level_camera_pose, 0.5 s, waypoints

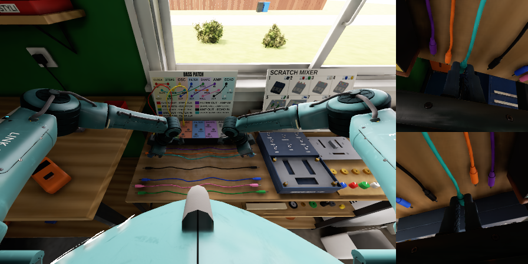R 243 518 367, 57 82 1, 2 -3 100, 9. L -216 518 364, -58 82 1, 3 3 -100, 9. Base. Head 0 46. Camera 558, 0 72 70, 100 0 0
R561630342557582501502497600009 L446630341442582501503503400009 B500500500 E500500

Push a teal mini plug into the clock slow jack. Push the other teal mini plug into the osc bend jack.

R559617342536593508524482595000 L448617341463592508524518405000 E500499
